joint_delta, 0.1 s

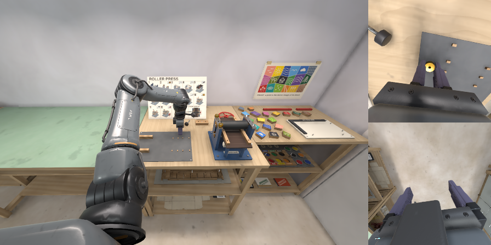R joints -18 139 35 110 -79 45 138, 420 -331 260, 0 0 -100, 0 -100 0, 94. L joints 16 114 -52 81 -59 28 -112, 226 758 23, 0 1 -100, -11 -99 -1, 23. Torso joints 558. Base. Head 83 36. Camera 171 86 603, 10 80 -59, 99 -12 0

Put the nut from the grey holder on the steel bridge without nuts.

L501539523519473524500477 E500500
